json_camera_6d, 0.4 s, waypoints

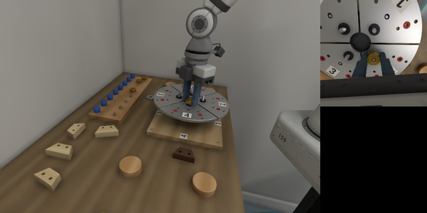R 95 -21 588, -5 86 50, 60 43 -67, 27. Base. Camera 388, 6 -86 -51
{"arm": {"position": [0.095, -0.021, 0.588], "rotation": [0.798, -0.266, 0.541, 0.601, 0.430, -0.674], "gripper": 0.027}, "base": [0.000, 0.000, 0.000]}

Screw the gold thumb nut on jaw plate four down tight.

{"arm": {"position": [0.095, -0.022, 0.588], "rotation": [0.903, -0.171, 0.393, 0.425, 0.474, -0.771], "gripper": 0.000}, "base": [0.000, 0.000, 0.000]}
